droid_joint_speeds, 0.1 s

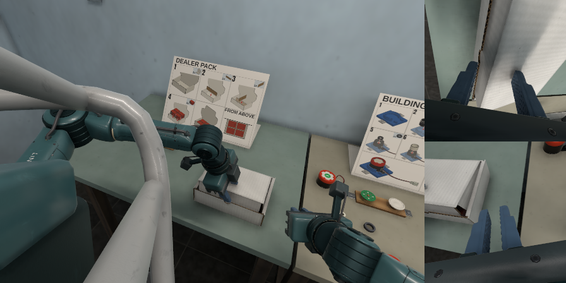R joints 117 67 -117 139 -131 54 69, 449 -186 920, 72 25 -65, 33 -94 0, 14. L joints 99 24 -96 100 86 -68 -14, 482 -5 877, 25 -26 -93, 97 -1 26, 47. Torso joints 272. Base. Camera 75 -97 1387, 72 27 -63, 38 -92 4

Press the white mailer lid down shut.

[0.00, 0.00, 0.00, 0.00, 0.00, 0.00, 0.00, 0.87, -0.07, -0.04, 0.04, -0.17, 0.22, -0.08, -0.16, 0.58, 0.000, 0.000, 0.000, 0.00]
